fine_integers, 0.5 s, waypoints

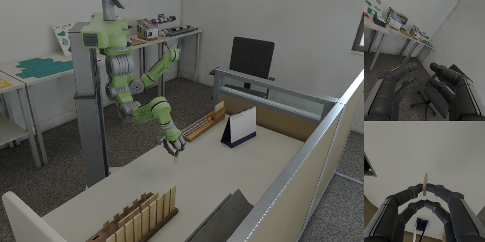R 342 -526 140, 33 5 -94, -68 70 -20, 1, tips 18 -8 146, 18 9 146, -18 5 145, -18 -6 145. L 423 482 332, 11 98 -15, 82 0 58, 20, tips 19 18 147, 18 -18 147, -18 -18 147, -18 18 147. Base. Camera 175 -1664 939, 14 86 -48, 99 -14 4
34167,-52576,13974,-10958,25881,-1238,62,1841,-756,14636,1842,907,14624,-1842,485,14549,-1842,-585,14536,42268,48165,33197,-10313,-17699,-16106,1994,1860,1774,14660,1842,-1821,14661,-1842,-1797,14689,-1842,1805,14706,0,0,0

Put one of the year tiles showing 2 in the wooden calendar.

51888,-43947,18746,-10933,25822,-1260,0,1841,445,14075,1842,-941,13740,-1842,-1004,13772,-1842,898,13753,42220,48116,33252,-10293,-17695,-16132,1983,1860,1770,14663,1842,-1843,14642,-1842,-1849,14729,-1842,1861,14745,-7,-7,1
